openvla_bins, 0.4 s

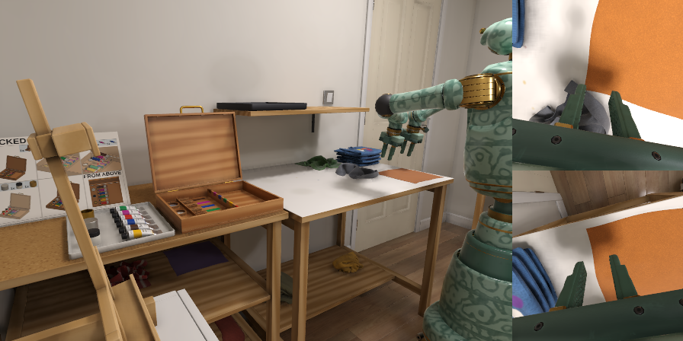R 817 -97 1710, -10 91 40, 49 40 -77, 32. L 678 -73 1627, -10 91 39, 49 39 -78, 32. Base. Camera 397, 0 -97 -23

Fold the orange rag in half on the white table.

125 142 139 111 130 120 67 122 142 139 111 130 118 67 128 128 128
